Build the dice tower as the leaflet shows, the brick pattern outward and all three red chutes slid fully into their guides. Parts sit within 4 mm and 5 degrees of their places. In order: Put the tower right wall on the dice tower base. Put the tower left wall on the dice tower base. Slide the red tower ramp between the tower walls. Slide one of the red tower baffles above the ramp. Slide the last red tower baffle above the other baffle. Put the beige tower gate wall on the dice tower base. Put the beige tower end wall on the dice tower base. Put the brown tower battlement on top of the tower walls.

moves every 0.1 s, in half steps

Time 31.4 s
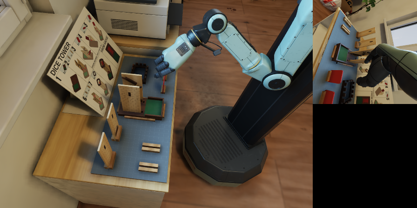C557 R509652394450582528445495417040t520515649i520596650m508552590r487548580e620647385

R532550520510460513500
R534550521510460513500
R534552521510458513500
R531550522512460512500
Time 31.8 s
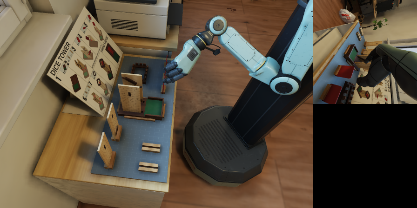C557 R516663398434573515474497403040t520515649i520597650m508552590r487548579e627646378

R523538519508468510500
R516528512506478506500
R507516507505488503500
R503506502
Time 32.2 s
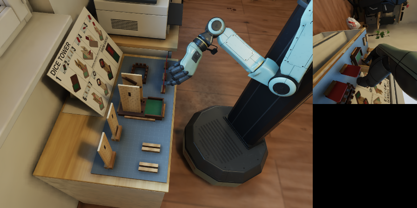C557 R518668400428569508488500401040t520515649i520597650m508552590r487548579e626646377

R502502501501498498500
hold
hold
R497502501
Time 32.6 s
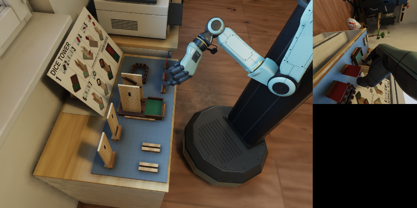C557 R519668400429570508489500401040t520515649i520597650m508552590r487548579e626646377

R487518502t500502500i500498500
R476534501t500506499i500494499m500500498r500500499
R473538502t500501500i500499500m500500499r500500501
R477534502m500500501r500500501
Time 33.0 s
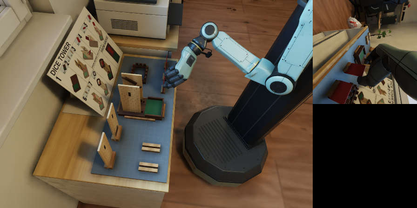C557 R514675401429570508489500401036t520518649i520594650m508553589r487548580e624647379

R487522502m500500501
R496508502
hold
R500500500
Rt500502500i500498500
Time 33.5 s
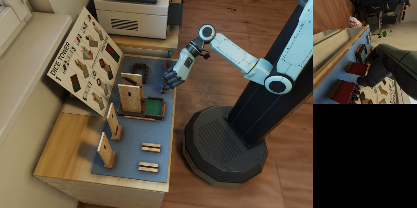C557 R512677401429570508489500401038t520517649i520595650m508553590r487548580e623647380

Rt500506500i500495500
Rt500509500i500491500
Rt500505500i500495500
Rt500499500i500499500
Rt500504499i500494499m500500499r500500499
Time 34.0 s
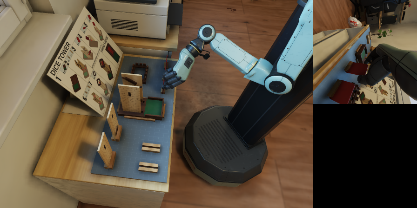C557 R512677401429570508489500401030t520522649i520590650m508552589r487548580e623647380

Rt500511498i501488498m500500496r500500496
Rt501516497i502485497
Rm500500496r500500496
Rt501516497i502484497m500500496r500500497
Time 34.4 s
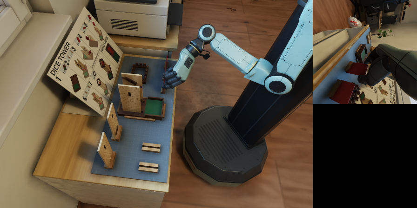C557 R512677401429570508489500401028t520524649i520588650m508552585r487548576e623647380

Rm500500496r500500497
Rm500500496r500500497
Rm500500496r500501497
R500496500
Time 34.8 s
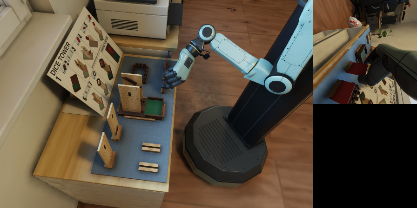C557 R512677401429570508489500401028t520524649i520588650m508553580r487549572e623647380

R500480500m500500497r500501497
R497462501
R487460502500500496500m500501498r500501497
R475468503499500490500
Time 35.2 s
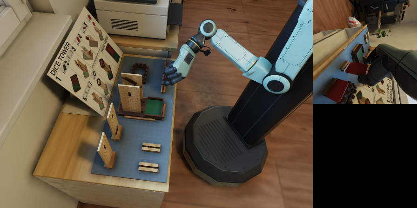C557 R511671401430571508489500401028t520524649i520588650m508553577r486550569e621647381

R452476506498500485500
R432482507496500479500m500501499r500501499
R419482509496500476500
R415482509495500474500
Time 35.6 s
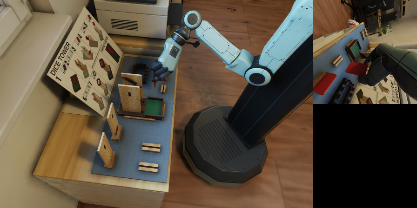C557 R498667402441580507489500401029t520524649i520588650m508554576r486551567e603647392

R415480509495500474500
R414480510495500474500
R415480511497500475500
R418482508497500475500
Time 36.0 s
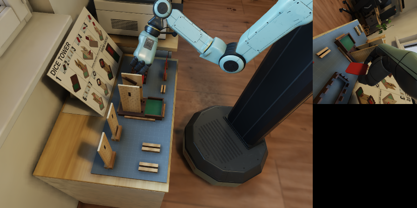C557 R480663404459591504489500401029t520524649i520588650m508554576r486551567e576640402

R420482507497500475500
R421484506496500476500
R427486497498500477500
R431488486498502477500
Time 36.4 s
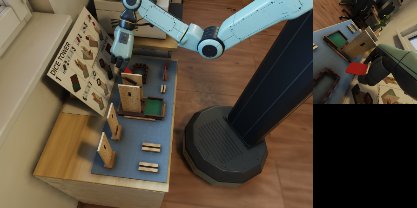C557 R463660405478598502489499401029t520524649i520588650m508554576r486551567e553626408

R441490470498502477500
R451494453496500479500
R460500435498500480500
R469504420498500480500
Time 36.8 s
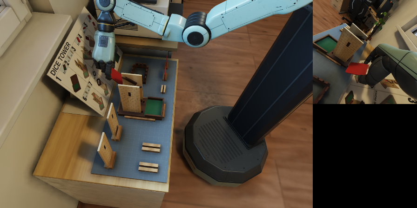C557 R453659395496600500488499401029t520524649i520588650m508554576r486551567e536612406

R478506421497500482500
R486508435498500485500
R493510454498502485500
R500512469498502485500
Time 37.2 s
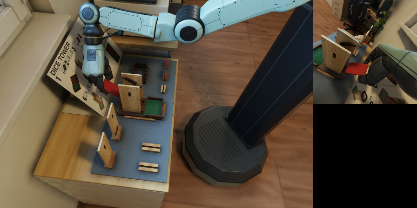C557 R450661380511599499488500401029t520524649i520588650m508554576r486551567e527602400

R502510482497500489500
R501506491
hold
hold
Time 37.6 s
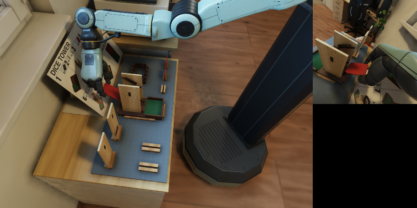C557 R450663378516599498488499401029t520524649i520588650m508554576r486551567e525598399

R502500501
R510508499499500497500
R521514496499500494500
R526518495500500496500
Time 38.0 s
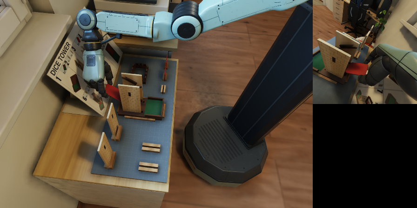C557 R453664377518598497488499401029t520524649i520588650m508554576r486551567e526600399

R528520496
R528520496
R527518498
R525518497
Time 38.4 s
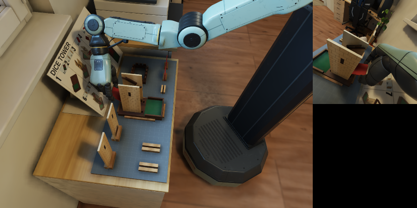C557 R459669377518598498488500401029t520524649i520588650m508554576r486551567e532609398

R524516496
R515510498
hold
hold
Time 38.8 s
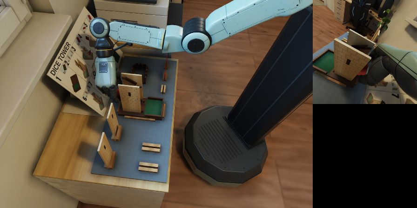C557 R462671376518598498488500401029t520524649i520588650m508554576r486551567e536613398

hold
Rt501508499i501492499
Rt501500500i500499500
Rt500499500i500501500
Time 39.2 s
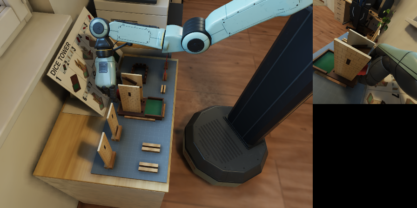C557 R462671376518598497488500401030t520522649i519589650m508554576r486551567e535613398

hold
Rt499500500i500501500
Rt500499500i500501500
Rt500495500i500505500m500500501r500500501
Rt500494500i500506500m500499506r500498506
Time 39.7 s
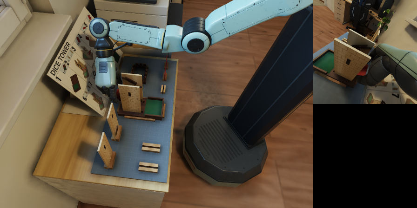C557 R462671376518598497488500401034t520520649i519591650m508554576r486551567e535613398

Rm500499507r500497508
Rt500498500m500500507r500497508
Rm500500507r500499506
Rm500499506r500500504
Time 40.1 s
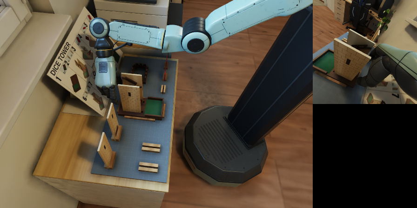C557 R462671376518598497488500401040t520516649i519596650m508553585r487548577e535613398

Rm500499505
Rr500500502
hold
hold
R500496500
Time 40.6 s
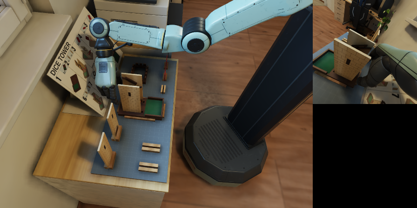C557 R462671376518598497488500401040t520516649i519596650m508552590r487548580e535613398

R500486500e498484499
R500474500e498468499
R500460500e498458499
R500450500e500458500
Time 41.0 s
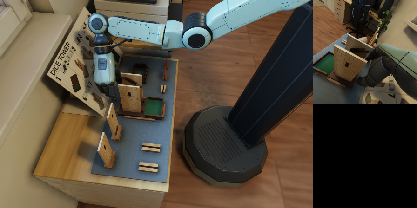C557 R462665376518598497488500401040t520516649i519596650m508552590r487548580e535607398

R500446500e500458500
R500454500e500458500
R500458500e500458500
R500458500e500458500
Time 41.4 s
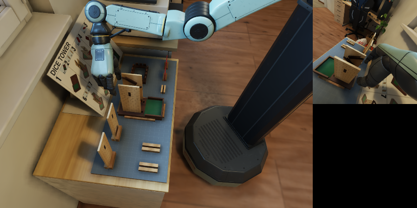C557 R462654376518598497488500401040t520516649i519596650m508552590r487548580e535598398

R500460500e500458500
R501460498e500458500
R500458500e500458500
R500458500e500458500
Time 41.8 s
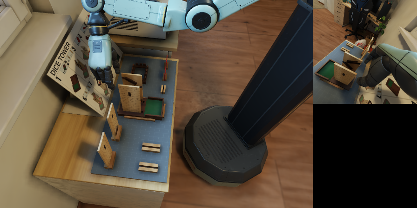C557 R462645376518598497488500401040t520516649i519596650m508552590r487548580e535589398

R500460500e500458500
R500468500e500458500
R500482500e500470500
hold
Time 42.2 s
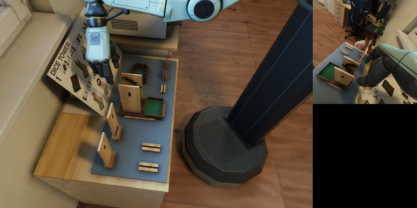C557 R462638376518598498488500401040t520516649i519596650m508552590r487548580e535580398

hold
hold
hold
hold
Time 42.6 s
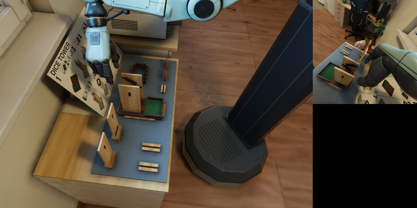C557 R462639376518598497488500401040t520516649i519596650m508552590r487548580e535580398

R487494510
R474490524
R479490541
R494496555
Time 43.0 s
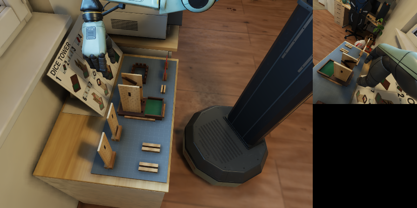C557 R458637383519598497488500401040t520516649i519596650m508552590r487548580e531574400

R510500575500500500500
R524504587
R537516584
R549526573
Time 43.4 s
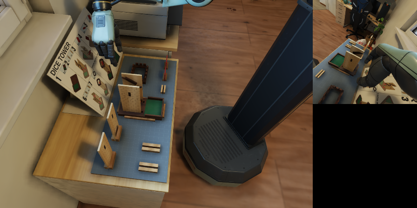C557 R464639401518598497488499401040t520516649i519596650m508552590r487548580e533575409

R566540557501498498500
R580554545
R590562537
R595564533499500497500
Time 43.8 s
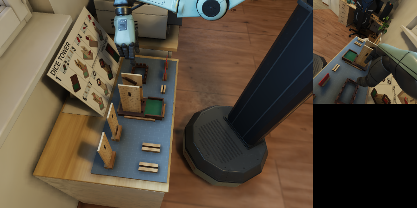C557 R482651411518598497488499401040t520516649i519596650m508552590r487548580e548589412

R596566531500500496500
R593566532
R591564532
R584558528
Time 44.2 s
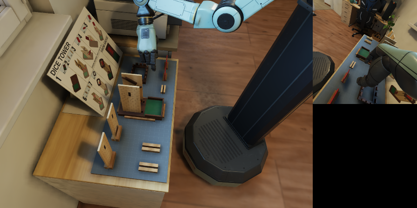C557 R503666418520598497488499401040t520516649i519596650m508552590r487548580e564600412

R565544521
R543528515
R521514508
R506506501
